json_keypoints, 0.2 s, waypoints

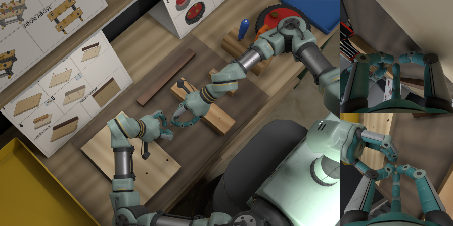R 458 45 70, 25 66 -71, -24 -66 -71, 3, tips 0 -10 146, 8 4 146, -8 4 147. L 469 85 40, -22 -58 -78, 29 72 -62, 13, tips 0 15 132, 12 -7 132, -13 -8 133. Base. Camera 139 399 1345, 26 -26 -93, -72 -70 0
{"right": {"points": [427.6, -34.6, 155.2, 460.8, 52.1, 78.4, 455.3, 37.0, 62.3], "thumb": [0.0, -10.2, 146.4], "index": [7.9, 4.4, 145.6], "middle": [-7.8, 4.2, 146.5]}, "left": {"points": [496.0, 154.7, 133.4, 474.2, 96.8, 29.2, 464.4, 72.6, 50.0], "thumb": [0.0, 14.7, 132.4], "index": [12.3, -7.0, 132.3], "middle": [-13.0, -7.6, 132.8]}, "base": [0.0, 0.0, 0.000]}

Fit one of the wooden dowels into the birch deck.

{"right": {"points": [427.7, -34.7, 155.1, 460.6, 51.2, 77.4, 455.8, 37.9, 63.2], "thumb": [0.0, -0.5, 141.5], "index": [-1.1, -2.6, 140.5], "middle": [2.4, -4.4, 139.5]}, "left": {"points": [494.4, 168.2, 160.4, 476.2, 127.3, 47.8, 459.9, 102.8, 64.4], "thumb": [0.0, 15.1, 132.5], "index": [12.7, -7.3, 132.4], "middle": [-12.5, -7.4, 132.6]}, "base": [0.0, -0.1, 0.000]}
